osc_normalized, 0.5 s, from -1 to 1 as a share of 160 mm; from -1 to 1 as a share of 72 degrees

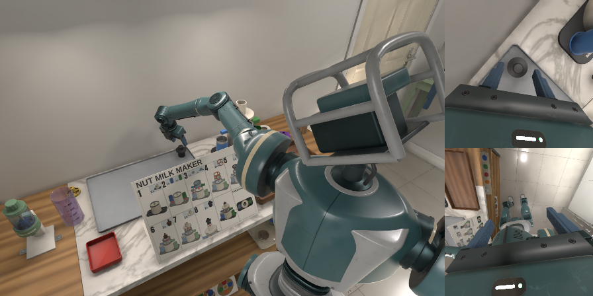R 333 -115 1419, 0 0 -100, 0 -100 0, 110. L 211 787 956, 37 7 -93, 20 -98 1, 60. Base. Camera -435 -61 1734, 59 52 -62, 66 -75 0

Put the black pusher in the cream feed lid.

[0.000, 0.000, 0.000, 0.000, 0.000, 0.000, -1.00, 0.005, 0.000, -0.054, -0.002, -0.002, 0.002, 0.19, 0.000, 0.000, 0.000]
